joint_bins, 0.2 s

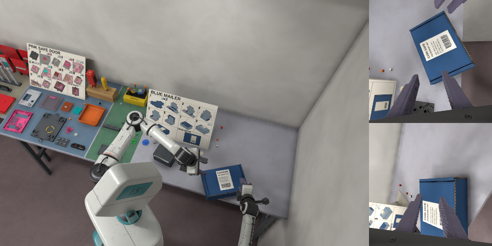R joints 70 39 -73 82 87 -46 73, 646 -90 153, 45 58 -68, -41 -54 -74, 38. L joints 92 35 -90 111 -113 78 39, 523 82 192, 46 -12 -88, -60 -77 -21, 50. Torso joints 379. Base. Camera 31 -405 1696, 32 44 -84, 83 -56 2

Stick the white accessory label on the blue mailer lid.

127 122 121 140 110 128 151 18 128 128 128 128 128 128 128 100 128 128 128 128
